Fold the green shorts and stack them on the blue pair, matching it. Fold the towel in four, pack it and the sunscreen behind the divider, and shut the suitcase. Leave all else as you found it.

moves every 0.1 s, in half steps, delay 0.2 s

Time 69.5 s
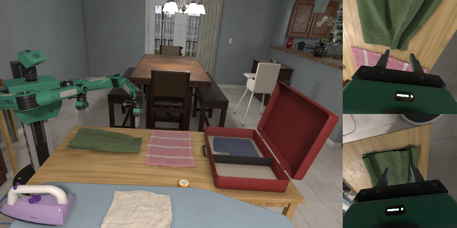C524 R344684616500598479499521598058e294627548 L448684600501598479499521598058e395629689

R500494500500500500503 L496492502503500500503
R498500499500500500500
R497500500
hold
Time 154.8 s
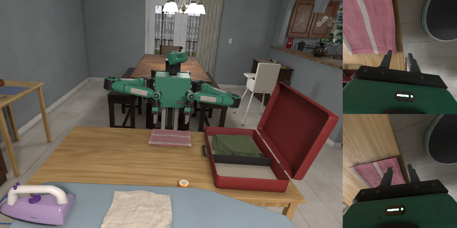C524 R478694639498599487518513598046e388629663 L540691638497599490533511594045e631651663

R506476500504532498500 L501476464505534497500
R510478498503532497500 L500478456503534497500
R512480495503530497500 L501480449503534497500
R514482493503530497500 L502480442504534495500
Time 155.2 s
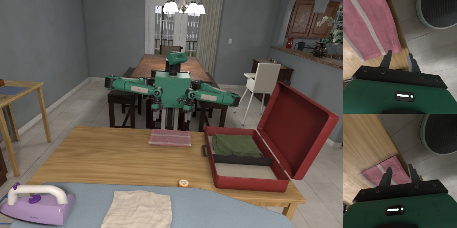C524 R479689638497600492538509592046e389627663 L540687632497600494554506584045e629649662

R518484491503532497500 L503484437504534495500e474488484
R521484491503532497500 L501488436503534497500
R521484491503530497500e525486489 L503490437503534497500
R523486491503530497500 L503494437503534497500
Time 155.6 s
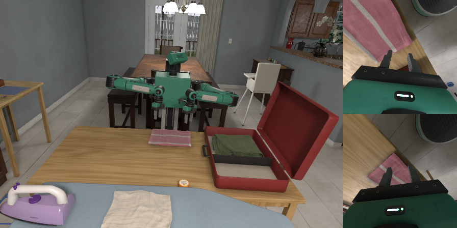C524 R483686636498600494558506581046e392625661 L541683619498600498573502568045e625647659

R525490489501532498500 L503496440500534497500
R527490489503532497500 L502500442497536500500
R530492489503532497500 L500506440497536503500
R530492489503530497500 L502512439499534504500
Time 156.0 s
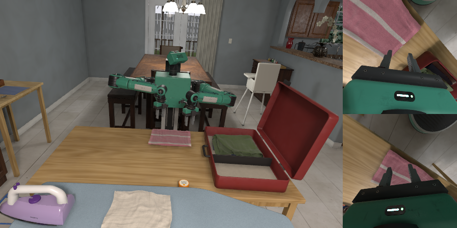C524 R488683634498600497575503566046e397622659 L541682606500600500588500547045e619646655

R532496490503530497500 L501516436497534503500
R533496491501532498500 L500520438497534503500
R537498490500532500500e543490483 L500522440499532502500e465504486
R545498490499530502500e551486483 L501522446499530502500
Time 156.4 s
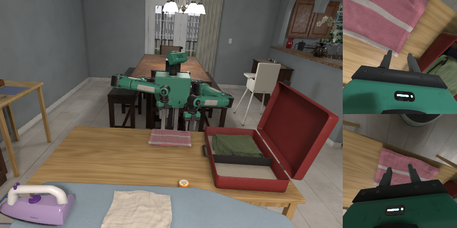C524 R495682631500600500589500547046e403621656 L542685592497600500597503523045e614647653

R555500491499530502500e559490479 L500516456496524502500
R562502492500532503500e565494479 L501514467496516502500
R567502491500532503500e572496479 L501506483499508502500
R570502491499530502500e574498481 L500502497500504500500
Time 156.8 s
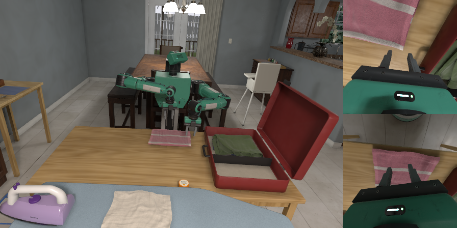C524 R505682629498600500597502525046e414619652 L542690581495600500600505504045e607648650

R572504492499526502500e575502482
R570506494499518502500e578504485
R573514494499510502500e578508487
R575520495
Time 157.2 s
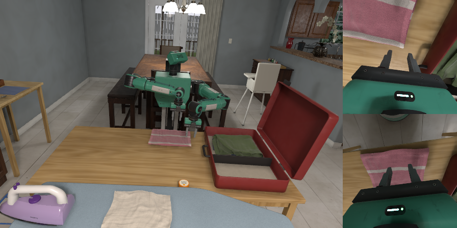C524 R520684627496600501600504504046e429617649 L542691580495600500600505501045e606649649

R569524498
R561522499499500502500
R547518500
R536514501
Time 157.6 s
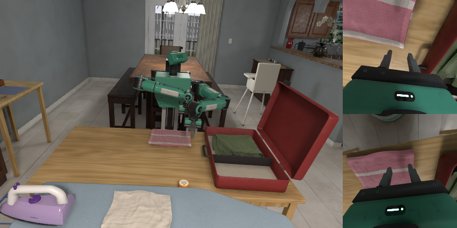C524 R536688626495600501600505501046e446620646 L542691580495600500600505501045e606649649

R520508501
hold
hold
hold
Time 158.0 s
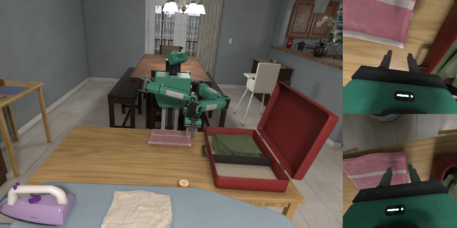C524 R543691626494600500600506501046e455623646 L542691580495600500600505501045e606649649

hold
hold
R496496502
hold
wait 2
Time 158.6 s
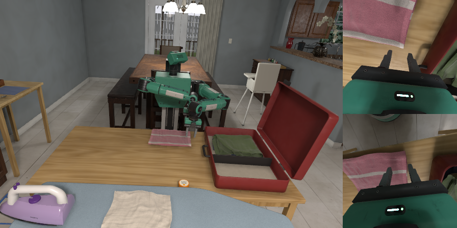C524 R543691626494600500600506501046e454623646 L542691580495600500600505501045e606649649

R499514502 L497512503
R499532502e505514497 L496528505
R499544502 L496540505
R500544500499500502500 L496542505499500502500
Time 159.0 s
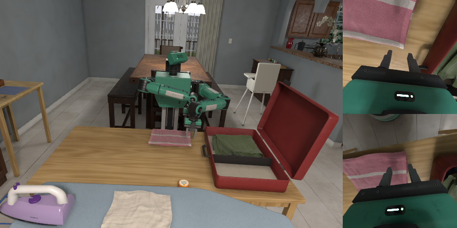C524 R542693626495600500600505501046e454623646 L542693580495600500600505501045e606649649

R499546502 L496544505
R499546502 L496544505500500503500
R499542502 L495540506
R499536502 L495534506
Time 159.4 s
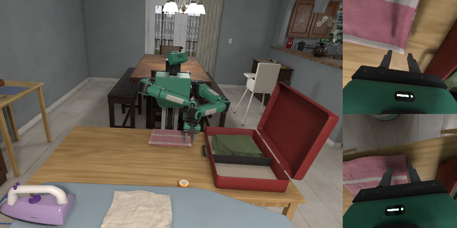C524 R543703626494600500600506501046e456628645 L542703580494600500600506501045e607655650

R499520502 L496518505
R499504502500502500500
R499498502500502500497 L499498502
R499498502500500500509
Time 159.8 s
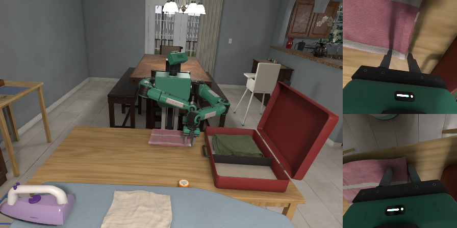C524 R543710626494600500600506501046e456632644 L541709581493600500600507501045e607659650

hold
hold
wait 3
R497500503 L499502502
R497504503 L499504502
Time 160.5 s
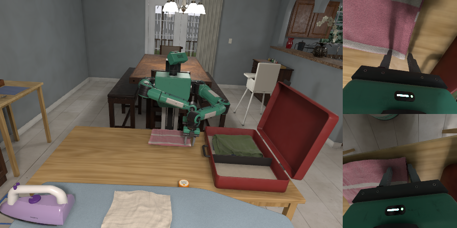C524 R543710626493600500600507501045e457632644 L541709581493600500600507501045e607659650

R497506500 L497506503
R497504500
R499504502 L499504502
R499504502
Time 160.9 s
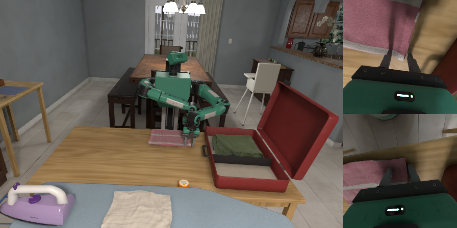C524 R543711626493600500600507501045e457633644 L541710581493600500600507501045e607659650

L497502500
R497504503 L497502500
L499502502
R499502502500500500494 L500502500499500502496
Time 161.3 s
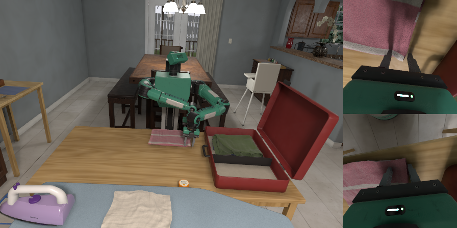C524 R543711626493600500600507501045e457633644 L541711581493600500600507501045e607660650

R499504502 L500504500
R496504502500500500495 L499504502498498499493
R493504502 L496502502
R493504502500500500495 L494504500500500500496
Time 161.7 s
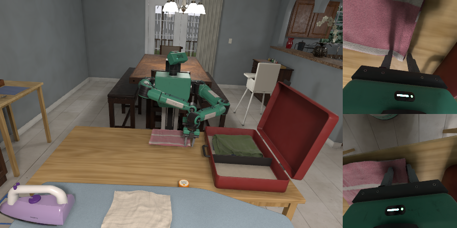C524 R542711626493600500600507501035e457633644 L541711581492600500600508501034e607660650

R493504502500500503500 L493504502
R493504502500500503496 L493504502500500500495
R492504504 L493504502500500500500
R490504502500500500495 L493504502500500500496
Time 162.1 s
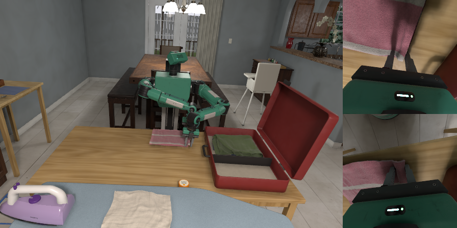C524 R542711626492600500600508501026e457633644 L540711581492600499600508501025e607660650

R490502502 L492504501502500501500
R493504502500500503495 L493504502502500501495
R493504502 L493504502500500503500
R492504504500500503495 L493506502499500502496
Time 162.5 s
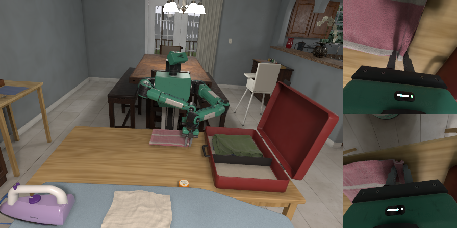C524 R540711626491600499600509501017e456633644 L539711581490600500600510501017e606661650

R490504502500500503500 L493504502499500502500
R490504502500500506493 L493504502499500504494
R490504502501500508493 L492506501499500507494
R490504502501500508495 L492504501500500506495
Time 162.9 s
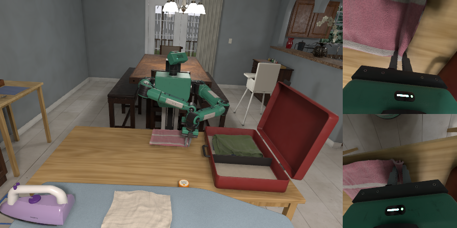C524 R539711626489599499599511500010e456633644 L538711581488599499599512500011e606661650

R493504502500500506495 L493504502500500503495
R495504503500500500495 L496504502500500500495
hold
hold
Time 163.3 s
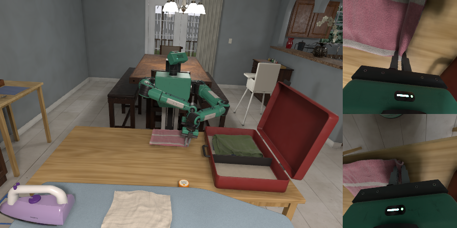C524 R538711626485599499599515500009e457632644 L537711581485599499599515501010e607662650

hold
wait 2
R493488502 L493488502
R490470502501500498500 L490472502501500498500
R485456503 L486458501501500496500
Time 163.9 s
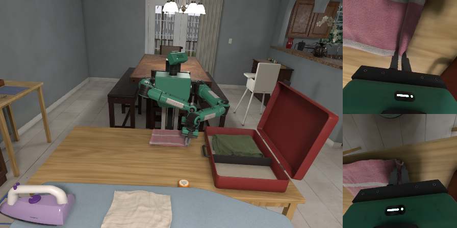C524 R538711626485599499599515500009e457632644 L537711581485599500599515501010e607662650

R482450503501500496500 L482450503500498494500
R481452505502498491500 L477450502499500492500
R476454504500500487500e451480503 L476454501499500486500
R472458502500500484500 L472460500500500482500
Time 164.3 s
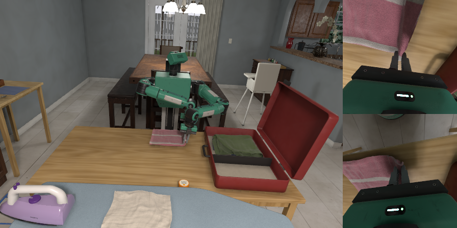C524 R535702626488599500599512501009e453628644 L534702581488599500599512501010e604658649

R469462503501500483500 L467460501500500482500
R466468503501500483500 L467466501500500484500
R469472503502500486500 L472474502499500486500
R482484503499500492500 L482484503
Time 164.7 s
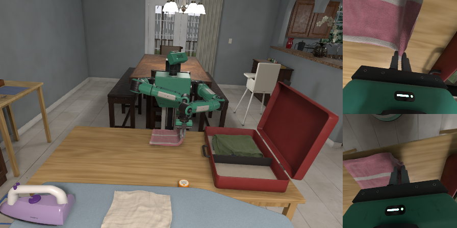C524 R529694626500600501600500501008e441625645 L528694581500600500600500501010e595651646

hold
hold
hold
hold
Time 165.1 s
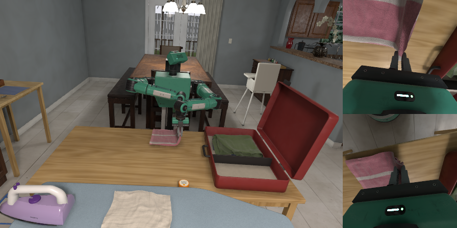C524 R526691626505600500600495501008e432624646 L525691581505600500600495501010e589648645

R499498502
B500496500
B500484500
B500468500
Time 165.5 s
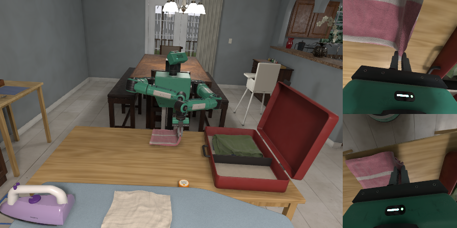C524 R526691626505600500600495500008e433624646 L525691581505600500600495501010e589648645

B500454500
L490498502500500497500 B500447500
B500448500
B500454500
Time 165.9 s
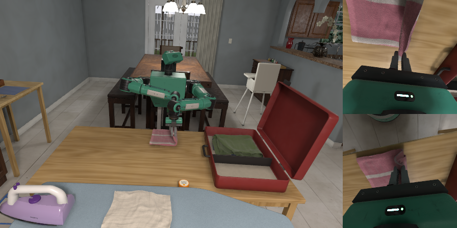C524 R511691625505600500600495500008e420624646 L510691580505600500600495501010e577648644

B500467501
B500483500
hold
hold
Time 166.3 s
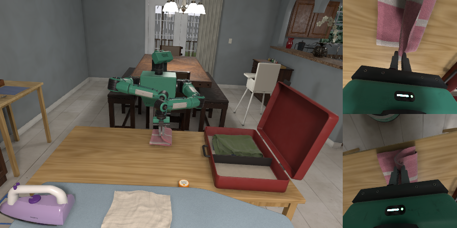C524 R493691625505600500600495501008e401625645 L492691580506600500600494501010e557648644

hold
hold
hold
hold
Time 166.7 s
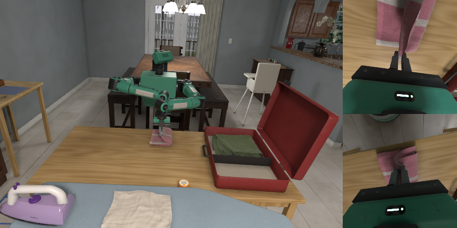C524 R494691625504600500600496501008e400624646 L493692580505600500600495501010e557648644

hold
hold
R499498502500500497500 L497498503500500497500
R497500503499500492500 L496498502499500492500
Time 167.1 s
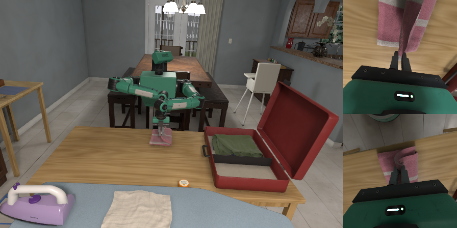C524 R494691625505600500600495500008e400624646 L492692580505600500600495501010e556648644

R495502503500500487500 L493500502500500487500
R492502504500500484500 L492502504500500484500
R493506505500500484500 L492506504499500483500
R492508504500500484500 L492508504499500483500
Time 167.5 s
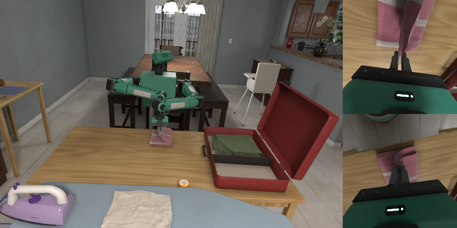C524 R493691625511599500599489500008e397626646 L491692580512599501599488501010e553647644

R492510504500500482500 L490510502500500484500
R492512504500500482500 L489510501500500484500
R489514504500500484500 L487512503499500483500
R489514504500500484500 L487514503499500483500
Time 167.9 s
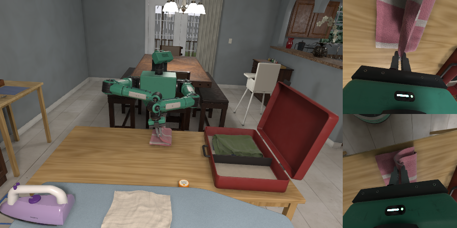C524 R491694625524597500597476500008e389631646 L489694581523597501597477501008e546647643

R489518504500498484500 L487516503499500486500
R487522503500498484500 L487520503499500486500
R487530503501500483500 L486526501499500483500
R485534503500500484500e461538512 L485534503499500483500
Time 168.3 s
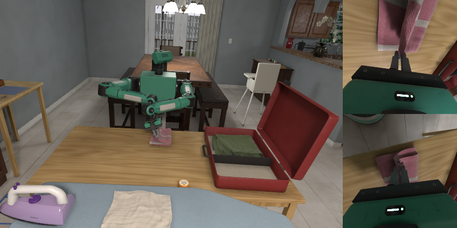C524 R489698625534594500594466501007e380637648 L487698581534594500594466501008e538647643

R486534504500500487500e467532511 L486532501499500486500
R490528502501500490500e474528509 L492526501499500492500
R496516502500500494500 L496514502
R500504503500500497513 L499504502498500499512
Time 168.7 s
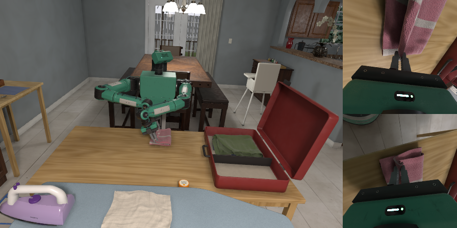C524 R486705626544590501590456500007e373644650 L483704581544590500590456501008e529650643

R502498504500500500500 L503496503
R502494501499500502514 L503492503500500500517
R499492502500500503500 L500492503500500503500
R497492503500500506508 L496492502500500506508
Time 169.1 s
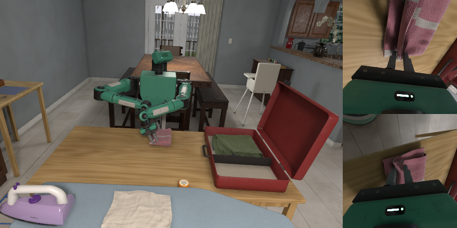C524 R485706626546589500589454501030e371646651 L483706581545589500589455501030e527651643

R487492503501500508500 L487492503501500508500
R477494502500500513500 L477494502501500511500
R467498501500500516500 L466498503500500516500
R462500502499500517500 L461500503500500518500
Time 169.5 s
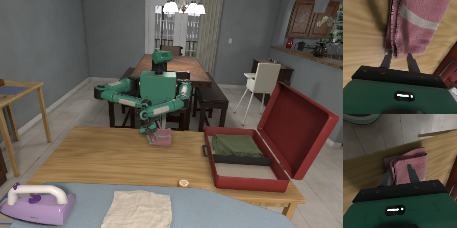C524 R483705626541591501591459500042e371644651 L481704581541591501591459501042e527650643

R459500502500500518500 L461498503499500520500
R459498502500500518500 L459498502499500520500
R460494501500500518500 L461494503499500517500
R465488502500500516503e499476504 L463490503500502516500
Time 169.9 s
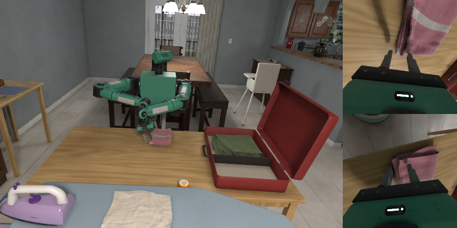C524 R475705626530596501596470500042e370640652 L472704581529596500596471501042e526651643

R477476502500500513500 L479478503501502511500e492488501
R490462502498500512503 L495468503501500508505
R493450505500500513500 L502454501499498510500
R488442508501500514500 L503448503500500513500
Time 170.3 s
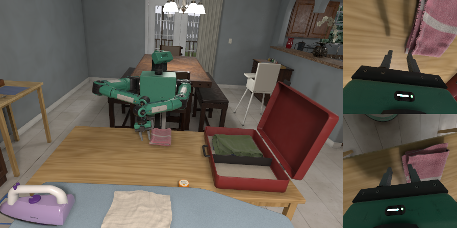C524 R468702625519598500598481501048e369635653 L466702581520598500598480500043e524651644

R474440512501500511500 L510446506500500513500
R461442519499500510500e478464520 L522448511499500510500
R443448525499500507500e461470530 L537452518499500510500
R433452530499500507500e451476537 L550460524499500510500
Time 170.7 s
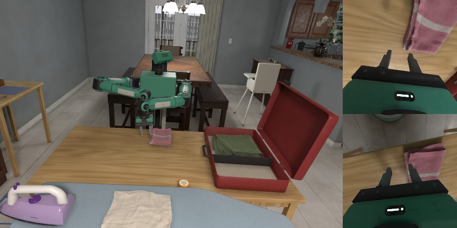C524 R462688628510600500599490501048e368626656 L468690581510599500599490501047e532646643

R427460531501500508500e445484540 L556472526501500508500
R425466531501500508500e446488543 L558482528501500508500
R427472531e444496545 L555492531502500510500
R430476527500500503500e446500546 L553496534502500510500
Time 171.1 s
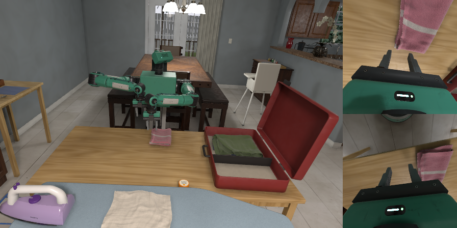C524 R449680633505600500600495501048e359622662 L477684586505600499600495501047e545645643

R432478529500500503500 L553498537501500508500
R432480529500500503500 L554498538499500510500
R430480530 L554498538501500511500e571512521
R429482529500500503500 L553500537502500510500
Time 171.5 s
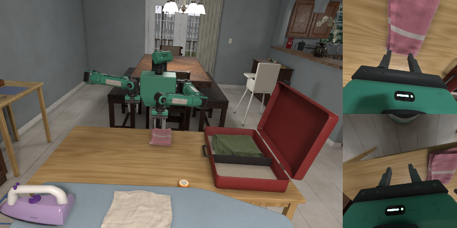C524 R434675638503600500600497501048e346621673 L488683592498600499600502501047e562648645

R426482529 L549504535501500508500
R426484529e456512559 L548510533501500508500
R426486529500500503500 L545520530
R426488529 L541528526500500506500
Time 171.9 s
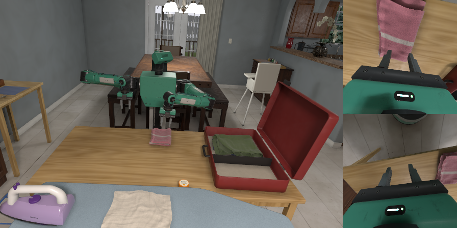C524 R418672644502600499600498501048e335625686 L499684600490600499600510501047e578651650

R427492528 L532528521500500506500
R433494527502500501500 L524522515
R445496522 L514512509
R460498516500500503500
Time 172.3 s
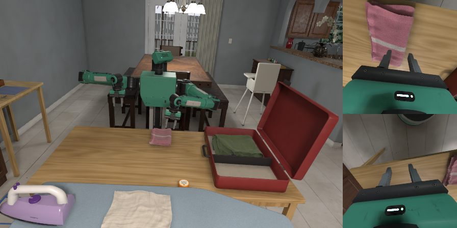C524 R401670650501600500600499501048e325629700 L507690605486599499599514501047e588656656

R479498509
hold
hold
hold
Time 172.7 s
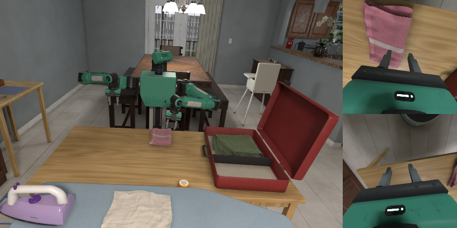C524 R394670652501600500600499501048e321633708 L508691605487599500599513501047e590657657

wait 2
R503498503
L503498503
hold
R503498503
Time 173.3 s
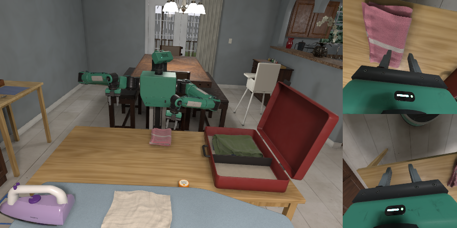C524 R394670652500600500600500501048e321633708 L508691605487599500599513501047e590657657

L502500501
hold
L502506501
L500520500500500503500
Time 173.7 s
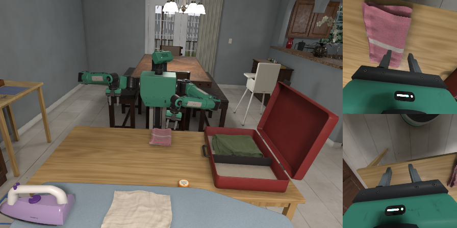C524 R395670652500600500600500501048e321633708 L508691605487599500599513501047e590657657

L500534500
R502498501 L500540500
L500544500
L498544499500500503500
